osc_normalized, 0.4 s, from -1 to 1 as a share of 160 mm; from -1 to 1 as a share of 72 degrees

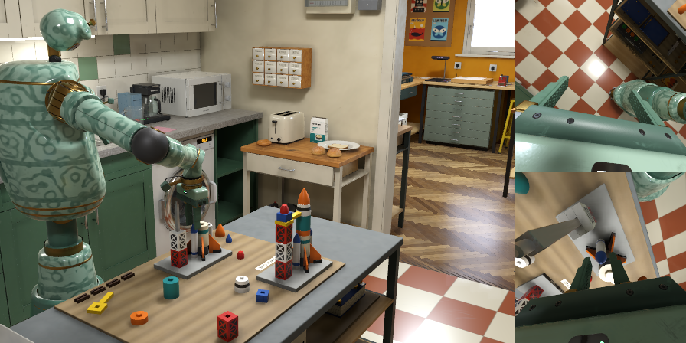R 361 -300 138, 0 0 -100, -24 97 0, 33. L 264 443 271, 43 -25 -87, -51 -86 0, 110. Base. Camera -153 -1830 759, 42 87 -27, 90 -43 0

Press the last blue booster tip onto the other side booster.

[0.239, 0.139, 0.138, 0.003, 0.003, 0.065, 0.31, 0.000, 0.000, 0.000, 0.000, 0.000, 0.000, -1.00, 0.000, 0.000, 0.000]
